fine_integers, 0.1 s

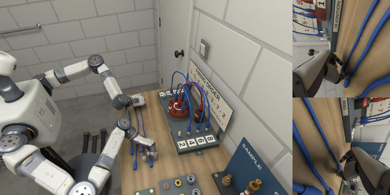R 585 -293 835, -5 -68 -73, 100 -7 0, 14, tips 15 27 125, 15 67 125, 7 44 74, -10 40 66, -22 39 59. L 614 117 836, 5 68 -73, -100 8 0, 14, tips 16 -26 124, 15 -67 125, 6 -43 74, -10 -40 66, -22 -39 60. Base. Camera 552 -660 1580, 11 74 -67, 97 -24 -10
58517,-29313,83498,18557,17238,-7273,1389,1544,2660,12456,1491,6733,12539,651,4366,7387,-969,4044,6595,-2168,3912,5929,61407,11651,83555,-17040,18407,6686,1370,1555,-2649,12386,1511,-6725,12537,620,-4313,7397,-976,-4015,6600,-2154,-3894,5963,0,0,0

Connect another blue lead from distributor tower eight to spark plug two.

58535,-29299,83284,18553,17253,-7263,1351,1532,2673,12455,1474,6694,12534,641,4308,7334,-970,4046,6610,-2151,3913,5933,61467,11677,83358,-17034,18410,6675,1380,1544,-2662,12385,1482,-6708,12493,613,-4329,7426,-981,-4046,6547,-2089,-3881,5909,-3,4,1
